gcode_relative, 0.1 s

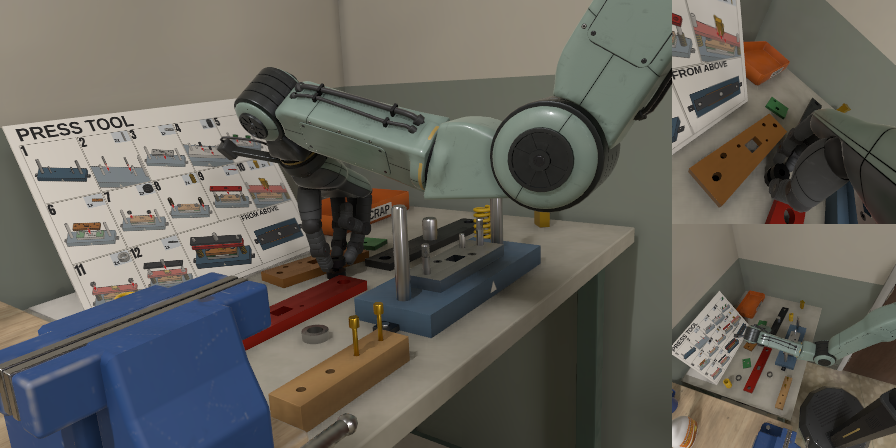R 497 388 37, 0 0 -100, 79 -62 0, 20, tips 20 35 148, 31 74 150, 8 76 149, -13 51 67. Base. Camera -389 382 306, 97 0 -24, -2 -100 -8

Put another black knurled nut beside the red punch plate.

G91 G1 X0.0 Y0.0 Z-1.2 A0.0 B0.0 C0.0 S5.7
